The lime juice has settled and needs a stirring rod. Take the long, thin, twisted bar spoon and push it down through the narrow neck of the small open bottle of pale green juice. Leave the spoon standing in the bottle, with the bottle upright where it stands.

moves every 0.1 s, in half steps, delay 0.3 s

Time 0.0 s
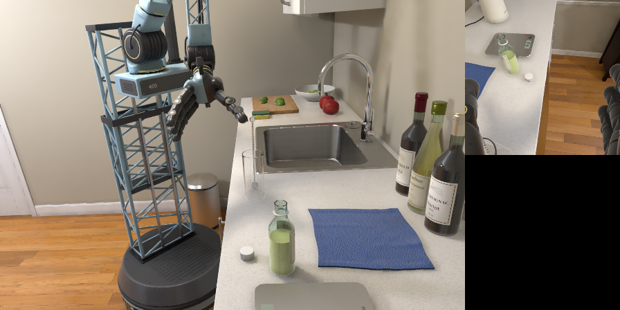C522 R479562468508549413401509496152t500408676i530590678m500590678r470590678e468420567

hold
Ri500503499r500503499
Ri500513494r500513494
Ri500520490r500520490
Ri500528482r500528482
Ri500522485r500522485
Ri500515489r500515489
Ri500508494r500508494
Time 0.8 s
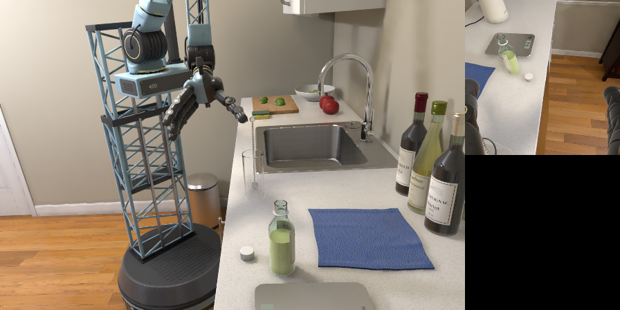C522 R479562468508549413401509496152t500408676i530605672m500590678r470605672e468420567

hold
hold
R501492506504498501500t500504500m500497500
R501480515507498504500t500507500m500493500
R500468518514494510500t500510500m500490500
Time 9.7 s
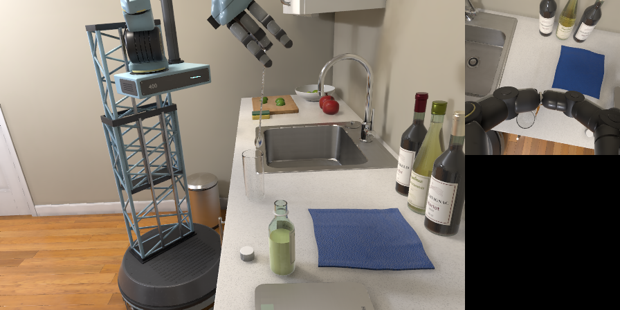C522 R522519472563578507511500401000t500485657i530600674m500508660r470600674e421412552

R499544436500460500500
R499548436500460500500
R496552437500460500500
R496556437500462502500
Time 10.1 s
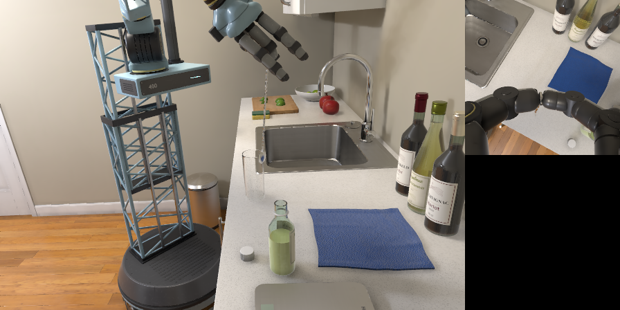C522 R522526459558578524539500408000t500485657i530600674m500508660r470600674e424427532

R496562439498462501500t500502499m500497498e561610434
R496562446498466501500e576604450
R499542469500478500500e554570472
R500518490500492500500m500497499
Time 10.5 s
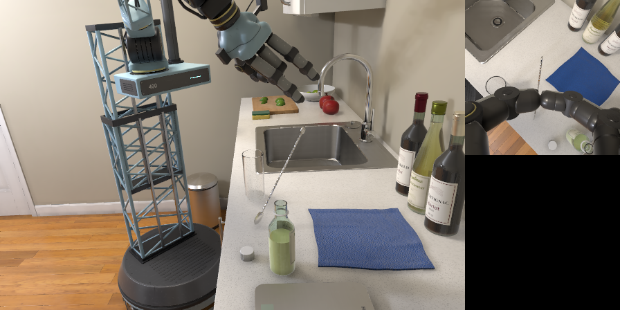C522 R521536447548578540563500422000t500486657i530600674m500506659r470600674e430448514

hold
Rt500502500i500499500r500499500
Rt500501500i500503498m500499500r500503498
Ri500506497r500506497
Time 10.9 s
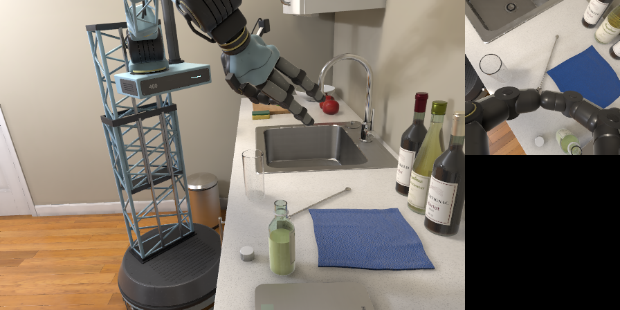C522 R520545439541578547575500434000t500486657i530600674m500506659r470600674e440463507

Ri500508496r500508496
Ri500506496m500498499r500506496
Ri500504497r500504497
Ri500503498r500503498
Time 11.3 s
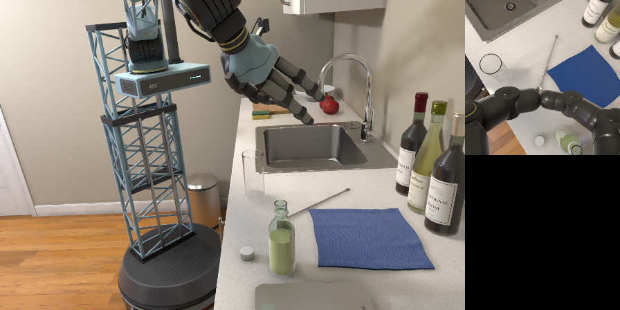C522 R520545439541578546575500434000t500486657i530602672m500507659r470602672e440463507

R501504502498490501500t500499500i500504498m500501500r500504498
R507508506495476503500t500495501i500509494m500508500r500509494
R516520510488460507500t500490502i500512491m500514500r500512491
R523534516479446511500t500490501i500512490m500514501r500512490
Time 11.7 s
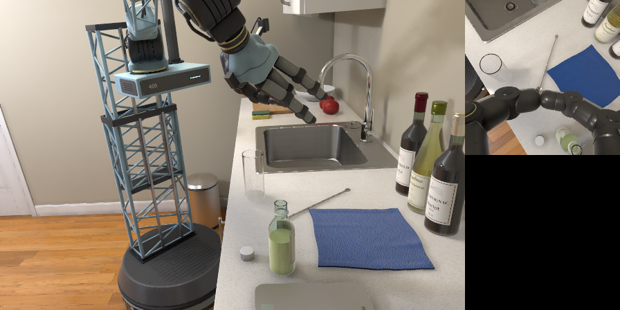C522 R520545439541579546575500434000t500486657i530609668m500507659r470609668e440462507

R529544523468436513500m500510501
R532552528462430512500t500496499
R532556530459428509500m500502500
R530560530460426503500
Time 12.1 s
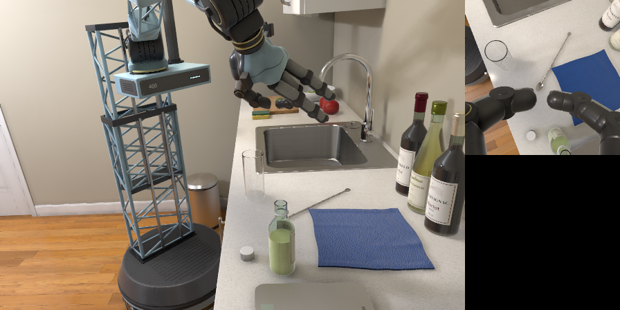C522 R521547440529582548586499449011t500481658i530618662m500515659r470618662e448468507

R529560532462426497500
R528564531463424493500
R526564529468422488500
R525566526475422486500
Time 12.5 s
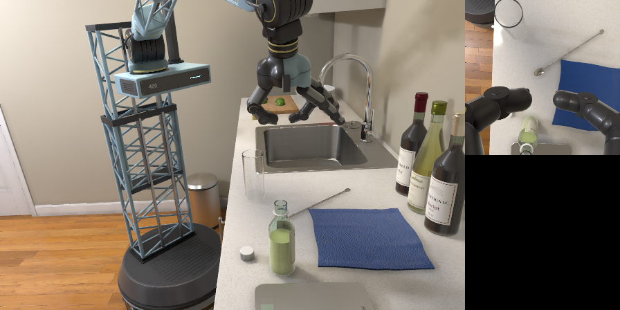C522 R528560446502595531600497502023t500476657i530624657m500522660r470624657e459463514

R523570524481422485500
R523572524487420487500
R521576524494418492500
R520578519499418496500
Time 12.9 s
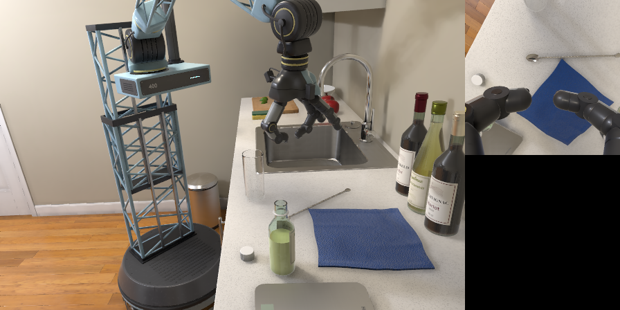C522 R533573452498600509584497554024t500475657i530624657m500522660r470624657e461456520

R519582517500418498500
R517584516502418499500
R515590516502420499500
R514598511502422499500
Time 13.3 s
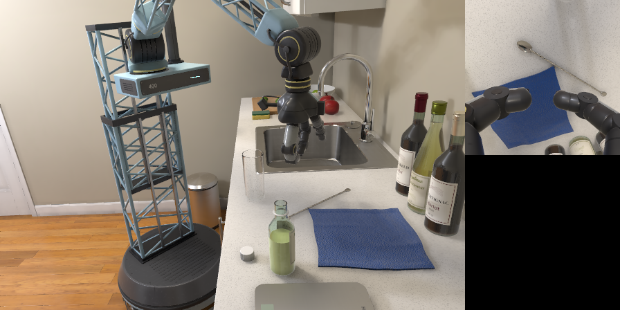C522 R538589456501600504541496591024t500475657i530624657m500523660r470624657e460460516

R509598506502438499500
R505592505502458499500
R503572503500480500500
R501552502
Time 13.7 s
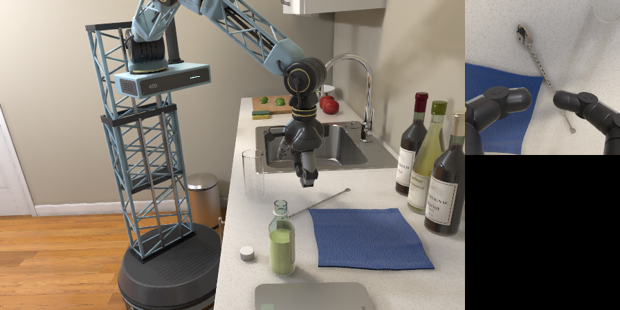C522 R541607459499600505484495599024t500475657i530624657m500523660r470624657e462474509

R500526500
hold
hold
R500498500
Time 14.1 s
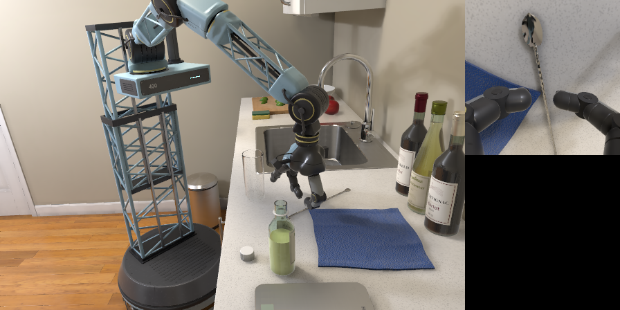C522 R542621460497600506465494594024t500475657i530624657m500523660r470624657e464486506

hold
R500500500t500503501m500497500
R498504501t500502500i500500501m500497499r500499501
R496508501500498498500t500501500m500499500r500501500
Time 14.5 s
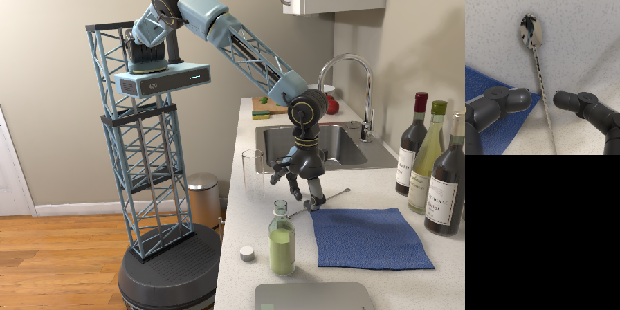C522 R542623460498600505466494594024t500475657i530624657m500523660r470624657e464487506

R494512501m500499500
R494510501t500502499i500498502m500497499r500497503
R496510501t500501500i500499500m500499500r500499501
R498510501500498500500m500498499r500499501
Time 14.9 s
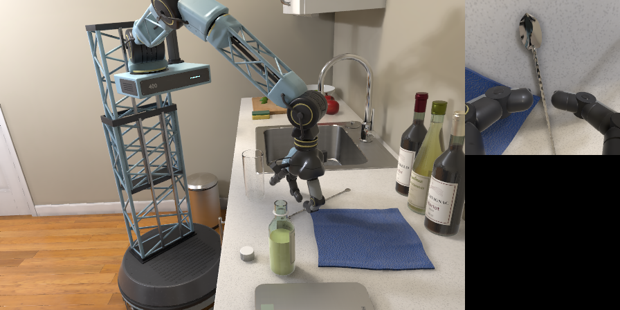C522 R541625460498600506465494593020t500477658i530625657m500520660r470625656e464487506

R498512501i500502498m500501501r500501499
R500512502
R500512500
R500512500r500502498
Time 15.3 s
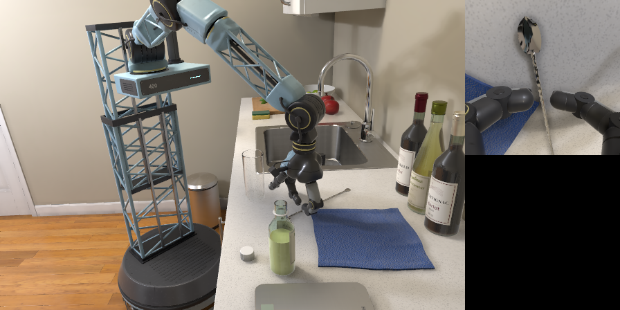C522 R540627460498600506464494593018t500478657i530620661m500519659r470624657e463488505

R498512500r500503497
R500512500
R500512500
R500498500
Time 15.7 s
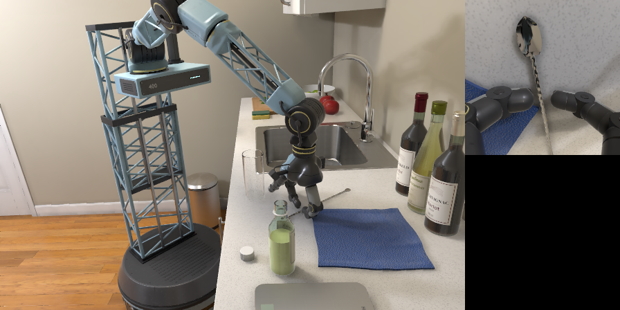C522 R540629460498600506464494593018t500478658i530623659m500519660r470622659e464490505

Rr500504496
Rt500499502
Rt500500501
R500500500
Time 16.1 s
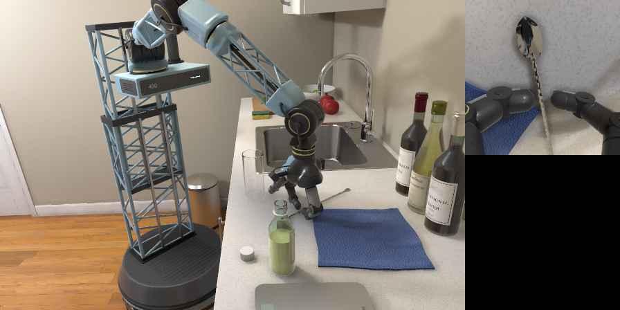C522 R540630460499600505464494593018t500478657i530623659m500520660r470622659e464490505

hold
Rt500502500i500502498m500498500r500503498
Rt500505500m500495500
hold
Rt500504500m500495500
Rt500503500m500495500
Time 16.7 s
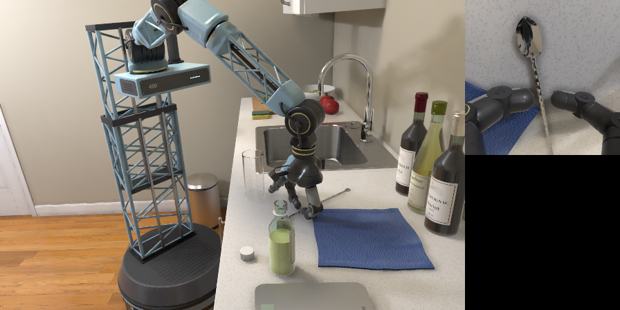C522 R540630460498600506464494593017t500479658i530623659m500519660r470623658e464490505

Rt500503500m500495500
Rt500504500m500495500
Rt500504500m500495500
Rt500504500m500495500
